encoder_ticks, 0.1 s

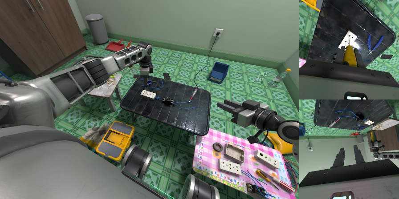R joints 20 39 -29 106 67 -43 -25, 510 -117 506, 57 68 -46, -77 64 0, 28. L joints 62 26 -56 43 58 -85 -55, 582 296 410, 0 0 -100, 91 41 0, 27. Torso joints 21. Base. Head 26 51. Camera 108 34 889, 57 28 -77, 45 -90 0
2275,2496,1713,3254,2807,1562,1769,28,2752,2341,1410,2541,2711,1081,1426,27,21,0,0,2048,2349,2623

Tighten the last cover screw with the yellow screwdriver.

2275,2496,1713,3254,2807,1563,1768,28,2751,2337,1416,2537,2705,1081,1473,0,21,0,0,2048,2347,2623
